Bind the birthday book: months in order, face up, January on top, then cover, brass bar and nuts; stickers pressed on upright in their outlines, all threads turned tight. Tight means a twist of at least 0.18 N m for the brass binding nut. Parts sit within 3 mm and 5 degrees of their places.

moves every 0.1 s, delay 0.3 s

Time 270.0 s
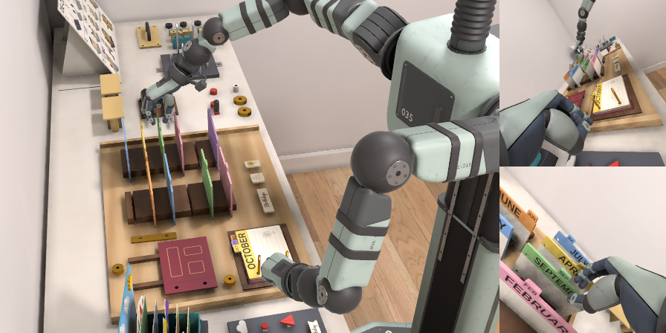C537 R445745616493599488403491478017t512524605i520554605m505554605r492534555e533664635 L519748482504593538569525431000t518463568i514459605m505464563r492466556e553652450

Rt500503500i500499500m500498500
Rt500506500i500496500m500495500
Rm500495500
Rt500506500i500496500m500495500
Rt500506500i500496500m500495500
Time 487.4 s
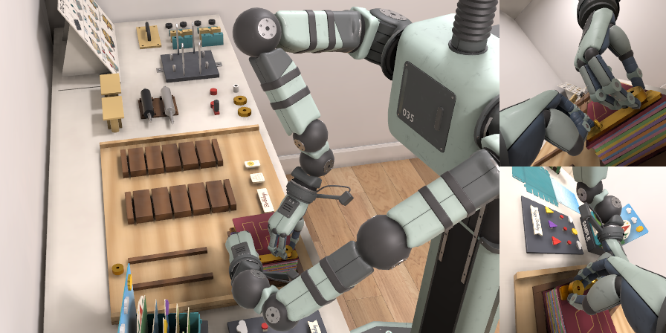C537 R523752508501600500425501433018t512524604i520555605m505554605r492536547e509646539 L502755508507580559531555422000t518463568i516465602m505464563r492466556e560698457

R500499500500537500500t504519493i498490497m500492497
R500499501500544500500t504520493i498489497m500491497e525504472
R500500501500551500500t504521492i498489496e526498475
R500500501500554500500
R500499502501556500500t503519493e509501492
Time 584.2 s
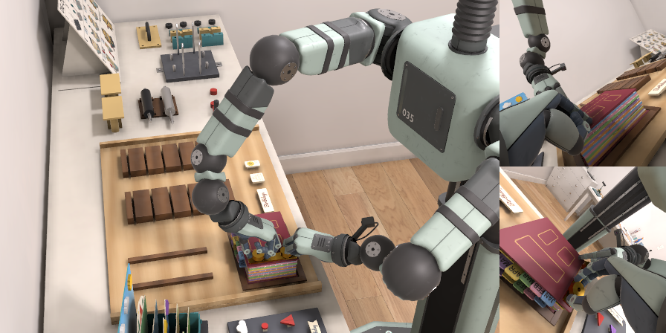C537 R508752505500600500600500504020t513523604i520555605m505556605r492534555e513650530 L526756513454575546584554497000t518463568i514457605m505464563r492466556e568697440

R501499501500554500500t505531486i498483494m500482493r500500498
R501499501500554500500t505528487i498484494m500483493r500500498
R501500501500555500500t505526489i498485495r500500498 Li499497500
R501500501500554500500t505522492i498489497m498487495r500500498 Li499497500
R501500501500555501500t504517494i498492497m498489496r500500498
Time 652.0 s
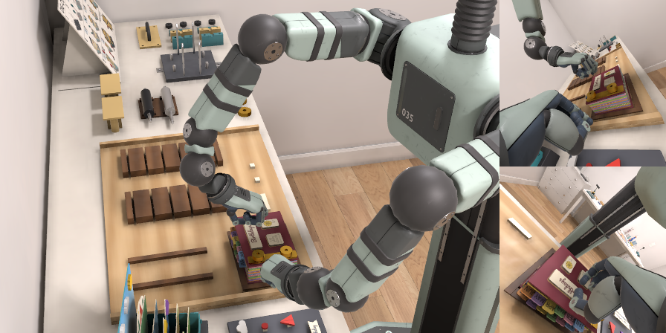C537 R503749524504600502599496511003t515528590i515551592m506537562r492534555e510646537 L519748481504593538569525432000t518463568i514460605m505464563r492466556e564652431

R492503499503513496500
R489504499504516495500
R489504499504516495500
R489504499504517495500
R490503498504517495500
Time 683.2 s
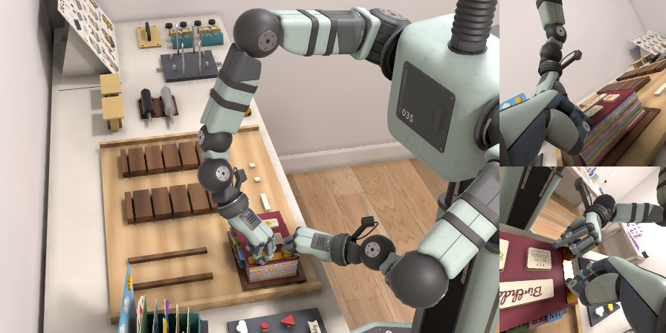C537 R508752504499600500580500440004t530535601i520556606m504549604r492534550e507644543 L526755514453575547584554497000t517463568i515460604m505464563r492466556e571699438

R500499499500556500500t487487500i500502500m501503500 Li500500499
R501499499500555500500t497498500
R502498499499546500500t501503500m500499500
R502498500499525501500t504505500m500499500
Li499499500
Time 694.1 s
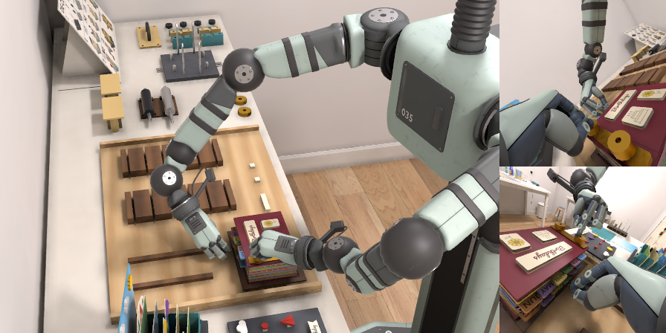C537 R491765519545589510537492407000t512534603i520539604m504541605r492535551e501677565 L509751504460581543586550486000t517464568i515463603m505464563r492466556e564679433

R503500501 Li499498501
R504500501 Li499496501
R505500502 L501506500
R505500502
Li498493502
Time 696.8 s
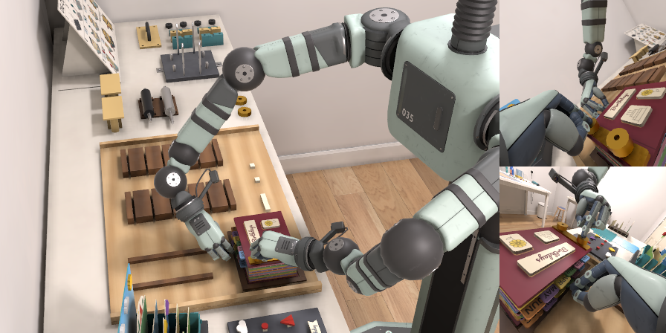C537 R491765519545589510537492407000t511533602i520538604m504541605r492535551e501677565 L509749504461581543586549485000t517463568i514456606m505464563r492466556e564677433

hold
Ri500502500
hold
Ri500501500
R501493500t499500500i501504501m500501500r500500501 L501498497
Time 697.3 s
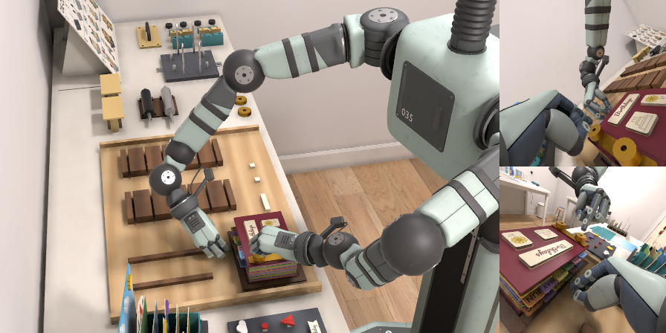C537 R489764520545589510537492407000t511533603i520539605m504541605r492535551e501678565 L509747504460581543586549485000t517463568i514459604m505464563r492466556e564676432

R500481501499498501500t499492501i503511502m501509501r500500502 L501496492
R500473501497494503500t499482501i502521502m501515501r500499504 L501495489
R505473502494489505500t500481501i501522502m500517500r500499504 L501495488
R509476502493486506500i499516499m500515500 L501495488
R510479501493485506500t501494500i499510498 L501495488e507495491
R510482501493484506500t501498500i499504499 L501496491
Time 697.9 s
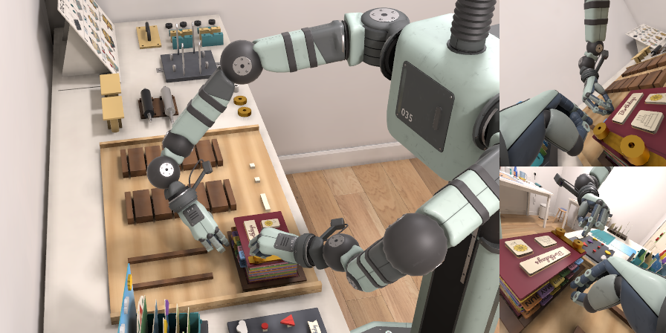C537 R489757520542590510543490410015t510523604i521550607m505551606r492534553e500668566 L509746500460581543586549485000t517463568i514460604m505464563r492466556e565673430

R511485500493484506500t502500500 L501498496
R513487499493483506500
R515488498494483505500
R517490496495483505500t501501501 L500500501500504500500
R518493495495482505500t501502501 L499500502500511501500
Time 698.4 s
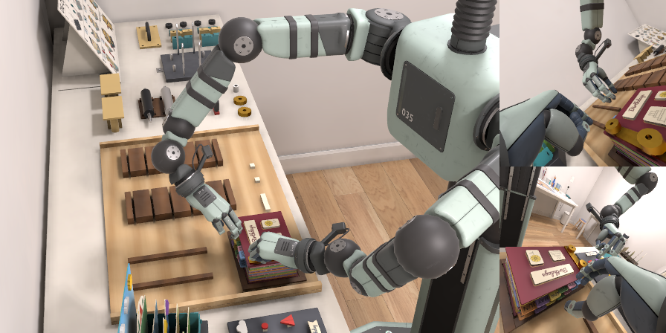C537 R494747520528596507568485428037t511514604i520563606m505563606r492534555e500656560 L509744496460581543586549485000t517463568i514460604m505464563r492466556e567672427

R519496493496482504500e508489479 L498500504500517502500
R521498492497483504500 L497500505500519502500
R521499492497482504500 L497501505500519502500
R521499492497482504500 L498501504500518502500
R522499491497482504500 L497500505500518502500
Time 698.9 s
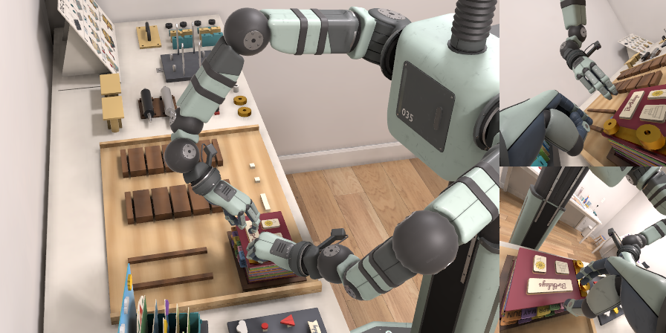C537 R503743517516598505590487459035t513516605i520563606m505563606r492534555e505647548 L508745498469581551579551467000t517463568i514460604m505464563r492466556e566669428

R522499491497482504500 L497500506500518502500
R522499492497482504500 L497500506499518502500
R521499492497482504500 L497501505499518502500
R521500492497482504500 L497501506500518501500
R521501492497483504500e520493480 L497500506500518501500
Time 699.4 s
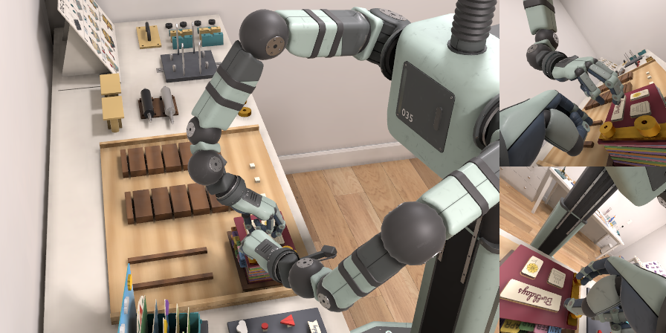C537 R514743512507600504599493493034t513516605i520563606m505563606r492534555e514642532 L506745500485580558562553442000t517463568i514460604m505464563r492466556e562670433

R517504494498486504500e514495487 L497501507500519502500
R510510497499492502500e504504494 L497504510500519502500
R505516499499496501500e495511500 L497508513500515501500
R502518501e491514503 L496514516500508501500
R501513502e492511504 L498515514
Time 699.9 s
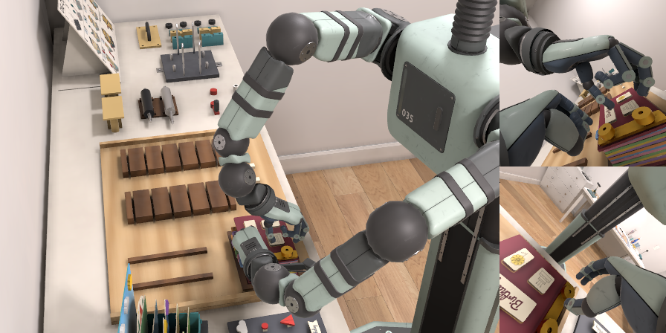C537 R523745509500600501598500519034t513516605i520563606m505563606r492534555e523639522 L504746503502580560539554426000t517463568i514460604m505464563r492466556e558679442

R501506501 L500513508
L501510502500500500500
R502499500 L502510500
L502508501
L502504501t501500500i500497501
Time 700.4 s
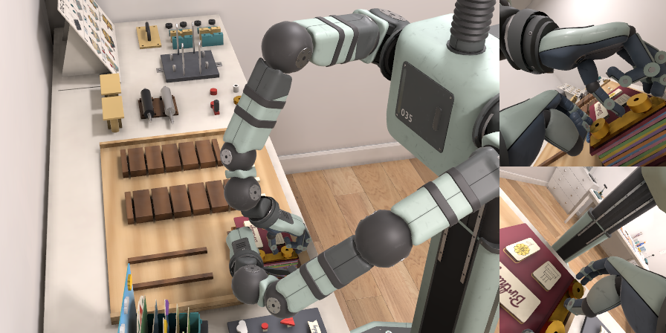C537 R523752509500600500598500521034t513516605i520563606m505563606r492534555e521643523 L503754509508580559530555422000t517463567i514460604m505464563r492466556e558691450

hold
hold
Li499498501
Li500503499
Lt500499500i500504499
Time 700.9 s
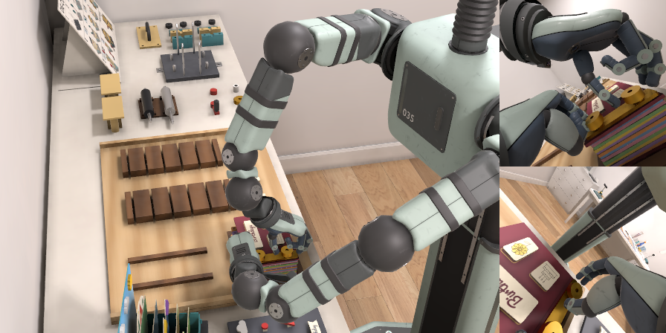C537 R524752508500600500598500521034t513516605i520563606m505563606r492534555e521643523 L503755508508580560530555422000t518463567i515458605m505464563r492466556e559693451

R499500502 Li501506498
hold
Li500505498
hold
hold
Rt500502500i500497500m500497500
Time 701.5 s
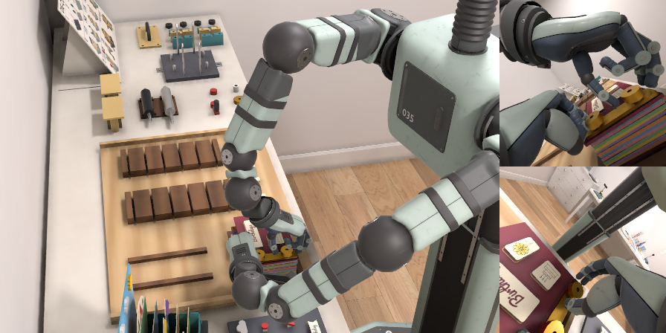C537 R523752509500600500598500521034t513516605i520563606m505563606r492534555e521643523 L503755509508580560530556422000t518463568i514458605m505464563r492466556e559693451

R500499501t500506500i500494500m500494500 Li501507497
Re495500505 Li501508497
R500500501500504500500t500506500i500494500m500494500
R501501501500524500500t500505500i500494500m500494500
R501501501500544500500t500505500m500499500 Li501506498
R500500501499553500500t501512496i499495498m500495497r500500499
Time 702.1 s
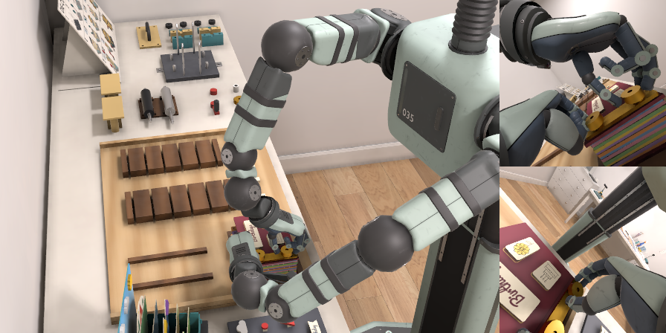C537 R523752509500600500598500519023t513521605i520557606m505558606r492534555e519642525 L503755509508580560530556422000t518463568i514459605m505464563r492466556e559693452

R500500501499555500500t503521492i498491496m500490495r500500497 Lt500501500i501506497
R500500500500555500500t502518493
R500499498500554500500t503517494m499488495e486498537
R500499498499554501500t504520492i499490497m499486494r500500498
R500499499499550501500t504522491m499486494r500500498
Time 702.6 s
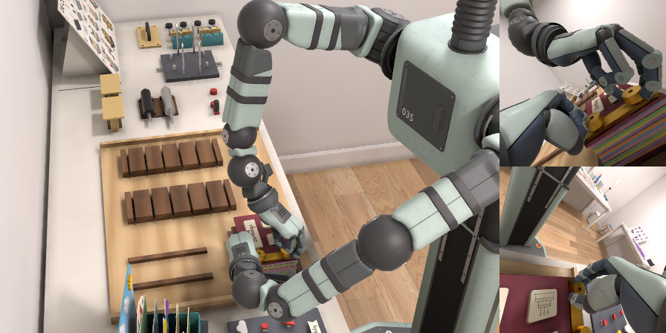C537 R524752509500600500573500431016t512526604i520553605m506557605r492534553e508639545 L503755509508580560530555422000t517463568i514459605m505464563r492466556e559693452

R499499499500531501500r500500498 Li500502499
R499499499500511501500r500500498 Lt501499500i501507497
Rt503524490i498489496m500485493r500500498 Li501509497
Rt504526489i497488496m499484493r500500498 Li502510496
R499499500500503500500t504529487i497485495m499481492r500501498 Li502511495
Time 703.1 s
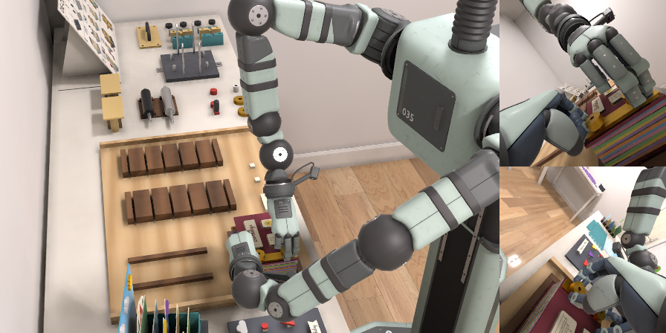C537 R524752508500600500513500401016t513526604i520553605m505556605r492534550e504640554 L503755509508580560530555422000t517463568i514458605m505464563r492466556e559693452

R499499499500522500500t504528488i497486495m499482493
R499499499500541501500t504526489m500483493 Lt500499499i501509496
R499499500500539501500t503524490i498488496m500484494r499501499
R499500500500530501500t503521492i499490497m499487495e502504489
R499500500500525501500t502519493i499491497m499488495e501506492 Li502511495
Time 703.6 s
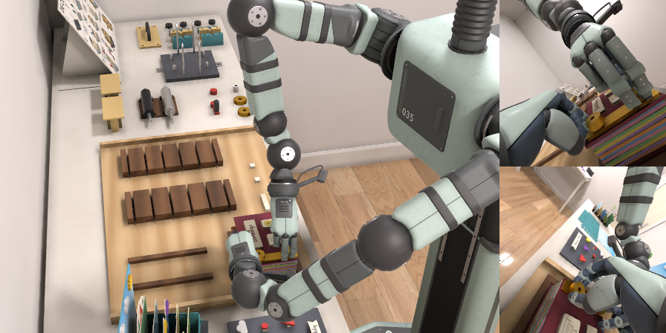C537 R524752508501600500481500402015t513526604i520553605m505556606r492535548e504641553 L502755509508580560530556422000t518463568i514460604m505464563r492466556e559693452

R499500501500524501500t502517494i499493497m499489495r500501500e506504480
R499499500500520501500t502514496i498494498m500490496
Rt502513496i498494498 Li501512494
Rt503515495m500489496
R499499501500501500500t503517495
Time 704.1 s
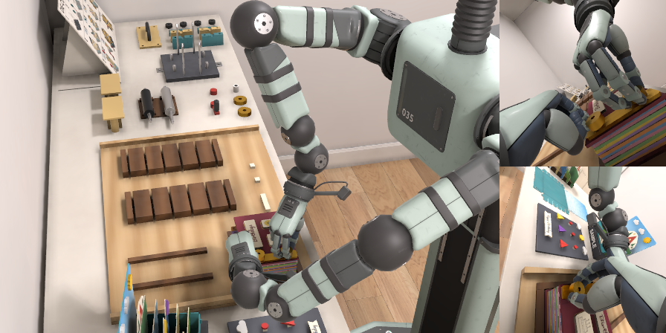C537 R524752508500600500438500421016t512525604i520552605m505556606r491536547e507643544 L502755509507580560530556422000t518462567i517461604m505464563r492466556e559693452

Rt504518494i499493498m499488495 Lt501500500
Rt504519494
R500500501501504500500e501503496
R500500502501513500500e506507483
R500500501500520500500t504518494
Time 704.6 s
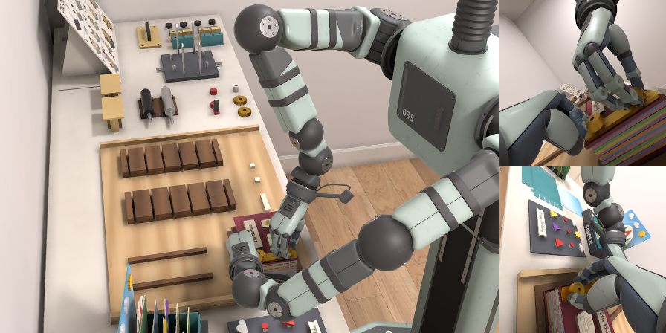C537 R524752508500600500435500424016t512525604i520552605m505556606r491536547e508643543 L503755509508580560530556422000t518463567i515464603m505464563r492466556e559693452

R500500501500522500500t503517494 Li502508496
R500499501500523500500t504516495i498494498m500488495
R499499502500530500500t504515495
R500499502500539501500
R500499502501539501500t506515495
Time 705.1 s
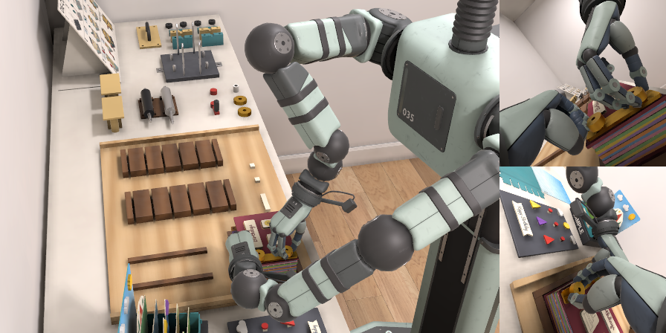C537 R524752508501600500415500448016t512525604i520552605m505556606r491536547e515648528 L502755509507580560530556422000t518463567i516466602m505464563r492466556e559693452

R500499504501524501500t509517494m498486494
R499499505500509500500 Li502507496
Rt504517494i499495498m498483493
Rt502519493i498493497m499482492 Lt500501500
Rt501513495i499495498m500488495
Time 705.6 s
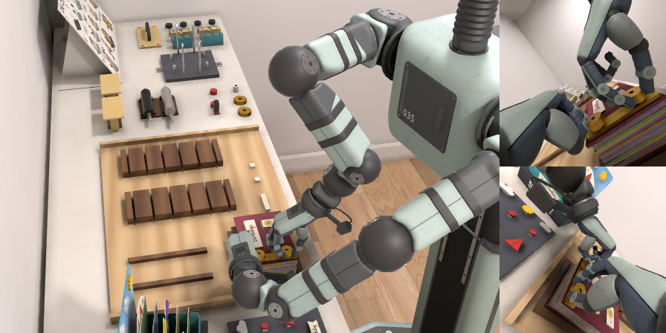C537 R524752507500600499400500494014t515528603i520550605m505557606r491536547e523652518 L503755509507580560530556423000t518463567i515465602m505464563r492466556e559693452

Rt500503499i500499500m501497499
R500499505501495500500t500499500i500501500m500501500
R500499505501479500500i500502500m500501500
R500500504501464500500t500499500m500501500
R500499503500463500500i499501500
R500499503500470500500t499496500i499503500m500503500e477487532
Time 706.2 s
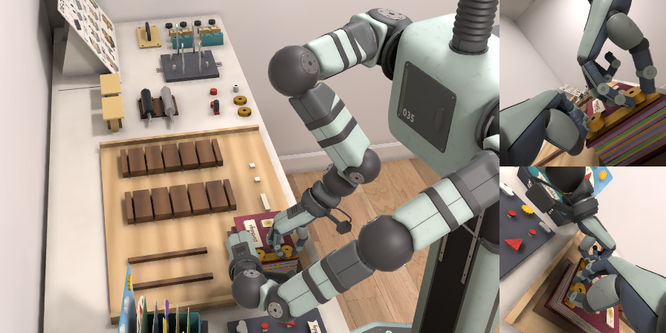C537 R524752507500600500402500481017t516526604i521552605m505559606r491536547e522651519 L503755509507580560530556422000t518463568i515465602m505464563r492466556e559693452

R500500503500476500500t497493500i499508500m500504499r500499503 Lt499499500
R500499502500477500500t496492500i499508500m500502499r500498505
R500499501500477500500t498495500i499507500r500498506
R500498501500477500500i500502501m500499500r500499505
R499498500500477500500 Lt501500500
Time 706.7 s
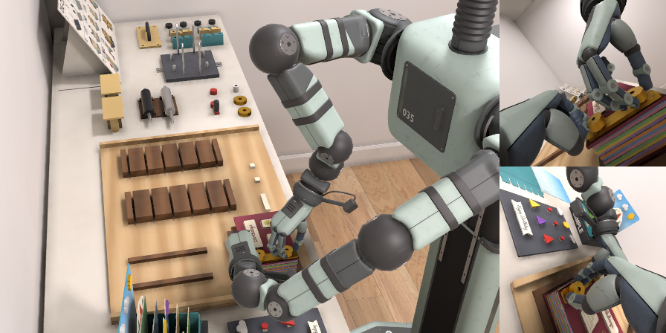C537 R524752508500600501424500435026t514521604i520558605m505562606r491536548e510645536 L503755509507580560530556422000t517463568i516466602m505464563r492466556e559693451

R499498499499476500500i501499500r500500502
R499499499499476500500e490503533
R499499500500472500500
R499500500500461499500
R499500500500450499500
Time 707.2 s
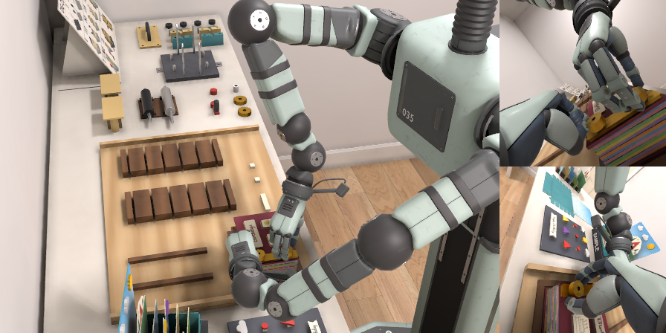C537 R524752508500600500463500407031t513518604i520561605m505561605r491534555e503644556 L502755509507580560530556422000t518463568i516466602m505464563r492466556e559693451

R500499501500446500500
R500499501500445500500
R501500501500445500500
R501499501500445500500
R501499501501445499500
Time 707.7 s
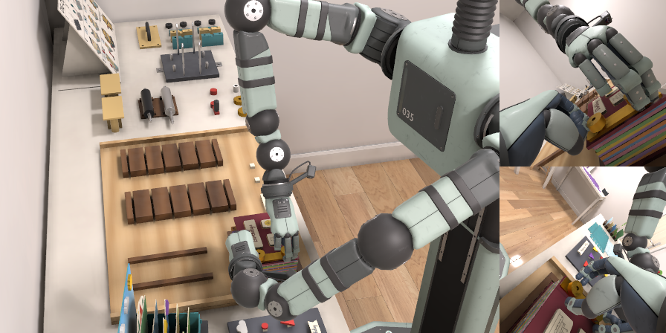C537 R523752508499600500549500413031t513517604i520561605m505561605r491534555e504641557 L502755509507580560530555422000t518463568i516467601m505464563r492466556e559693452

R501500500501445499500
R501500500501445500500
R502499501501453500500
R501499501501474500500
R501500501500492500500
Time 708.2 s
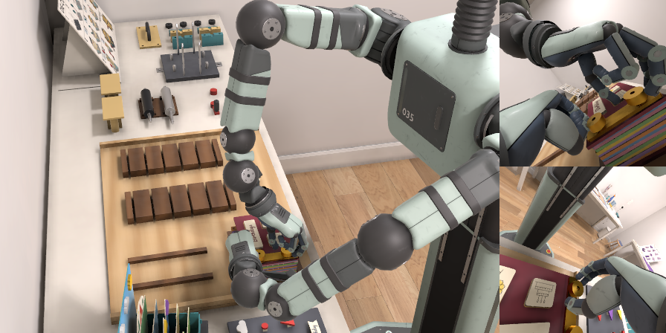C537 R523752509500600499599500488031t513517604i520561605m505561605r491534555e513641534 L502755509508580560530556422000t518463568i516467601m505464563r492466556e559693452

R500500501
hold
Rt500501501i500498500m500497500
Rt500505501i500495500m500494500
Rt500508500 Lt500500499
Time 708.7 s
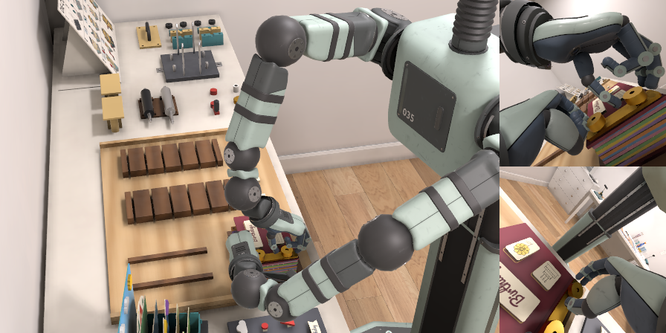C537 R523751509500600500598500522031t513517604i520561605m505561605r491534555e517642528 L502755509507580560530556422000t518463568i516466602m505464563r492466556e559693451

R501500501500501500500t500505500i500495500m500494500
R500501501500508500500t500505500i500495500m500499500
R500501500500528500500t500501499i500497500m500498499e480501529
R500501500500546500500t501516495i499494498m499492496r500500499
R500501501499554500500t502525490i498490496m499486494r500500497
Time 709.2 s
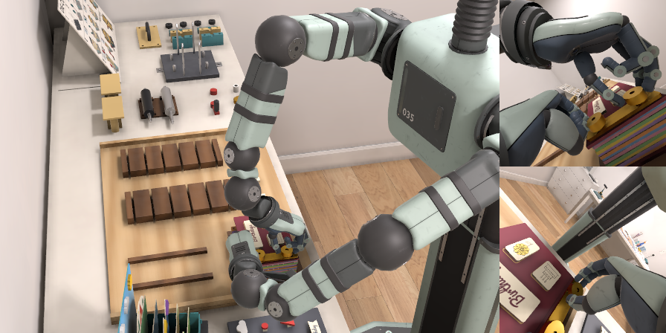C537 R523752509500600500598500519021t513522605i520556605m506556606r491534555e516642529 L503755509507580560530556422000t518463567i516466602m505464563r492466556e559693452

R500500501499548500500i498490496
R500499500500527500500t506526489i498490496m499484493
R499499498500508500500t510528488i498489496m499481492r500500498
Rt513531485i497487495m499479490r500500498
Rt513530485r500500498
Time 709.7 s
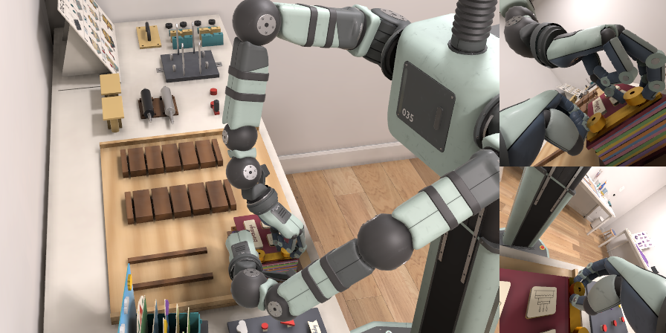C537 R524752509500600500583500444016t507526603i520552604m505557606r491534552e506641549 L502755509507580560530555422000t518463567i516467601m505464563r492466556e559693451

R500499498500506501500t513528487i497488496m502482492r500500498
R500499498500527501500t513526489i497489496m505484493r500501498
R500499498499539501500t513524489i497490496m505485493r500501498
R499499498499527501500t515522491i496491497m503486494r500501498
R501500501t515518493i497491497m502490495
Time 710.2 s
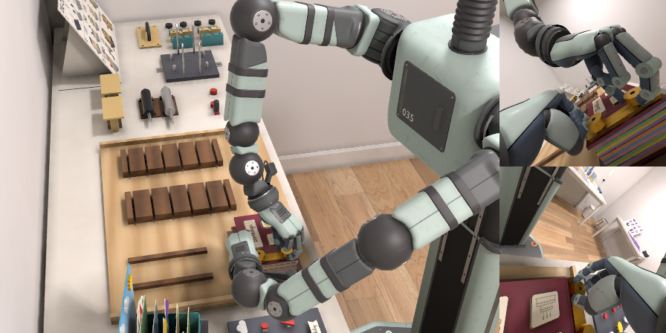C537 R524752509500600501576500434014t506527603i521552604m500555605r491534550e505641553 L502755509507580560530555422000t518463567i516467601m505464563r492466556e559693451

Rt515515495i497491497m502491496r500501499
Rt516514495i497491497m501492496r500501499
Rt510509498i498494498m500495498
Rt502503500i499498500m499499500r500499500 Lt500500501
R504500503501494499500t497500500i501499500m499501501
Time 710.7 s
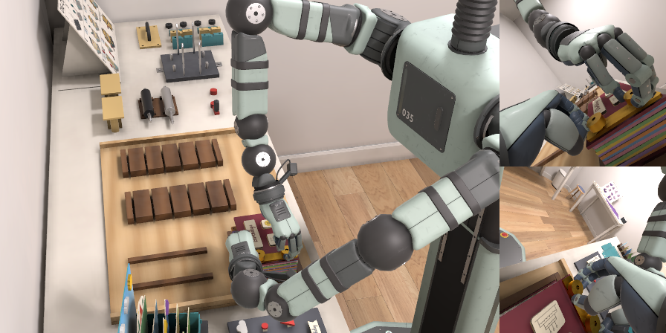C537 R523752508500600500551500414015t507527603i521555605m505554605r491536547e504641557 L502755509508580560530556422000t518463567i516466602m505464563r492466556e559693451

R504499503501479500500i501500500m499502501
R503499502501464500500t500500499m500502500
R502499502500458500500t501499499i500500499m500502499
R501499502500457500500t501496499i500503499m501503499 Lt500500499
R500499501501457500500t503491500i500506500m501506499r500499503
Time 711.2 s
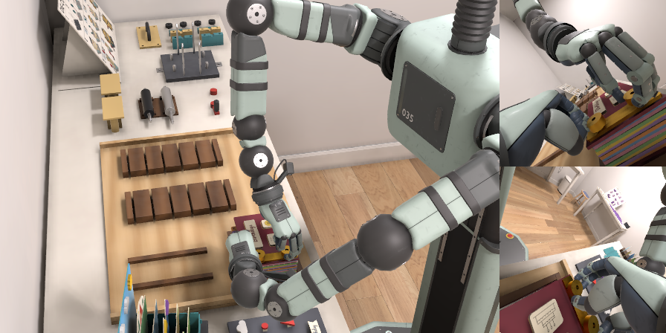C537 R523752508499600500572500431018t506525603i521557605m504556606r491535547e505640552 L502755509508580560530555422000t518463568i516467601m505464563r492466556e559693451

R500500500501457500500t505492501i499505500m501507499r500499505
R500500500500459500500t505495502i499502501m501505500
R501500500500464500500m501501500r500500505
R501500500500480500500m500498501r500500504
Rt501501500
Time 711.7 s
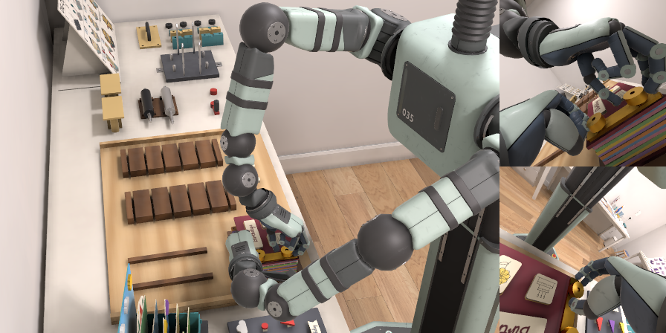C537 R523752509500600500600500503033t510517604i521562605m505563604r491534551e514641533 L502755509507580560530556422000t517463567i516467601m505464563r492466556e559693451

R500500501500500500500
hold
hold
hold
hold
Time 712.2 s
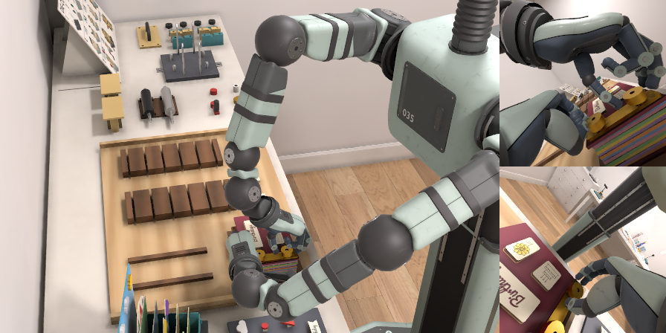C537 R523752509500600500598500521031t512518604i520561606m505562605r491534555e517642528 L502755509507580560530556422000t517463567i516466602m505464563r492466556e559693451

R500500499
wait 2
R501499501i500498500m500499500
Rt500503500i500495500m500496500
Rt500507500i500494500m500495500
R500500501500504500500t500505500i500494500m500495500
